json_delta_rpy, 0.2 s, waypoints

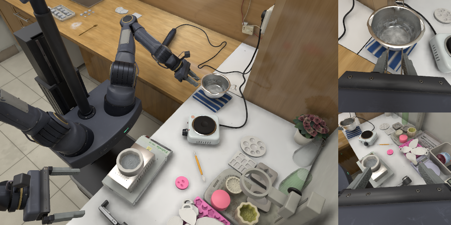R 409 -299 332, 45 69 -57, 84 -55 0, 110. L 316 456 106, 71 33 -63, 42 -91 1, 34. Camera 744 -323 965, -38 49 -79, 79 61 0

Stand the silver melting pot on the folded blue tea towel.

{"right": {"position": {"x": 0.1, "y": -0.2, "z": -0.7}, "rotation": {"roll": 0.0, "pitch": 0.1, "yaw": 0.0}}, "left": {"position": {"x": 0.4, "y": 5.2, "z": -21.6}, "rotation": {"roll": 0.0, "pitch": 0.0, "yaw": 1.5}, "grip": 0.00}}
